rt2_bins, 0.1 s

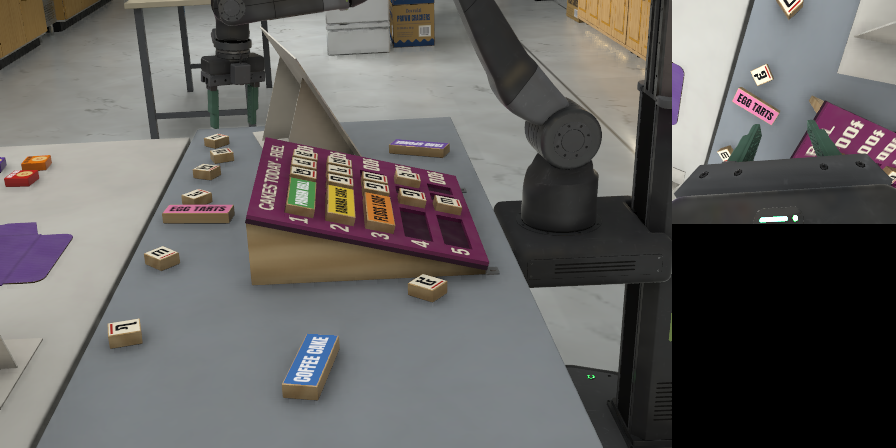R 686 -2 982, 9 0 -100, -86 -50 -7, 66. Base. Camera 461 1640 1424, 2 -93 -38, -100 0 -5

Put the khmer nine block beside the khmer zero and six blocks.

0 145 121 124 128 131 137 102 128 128 128
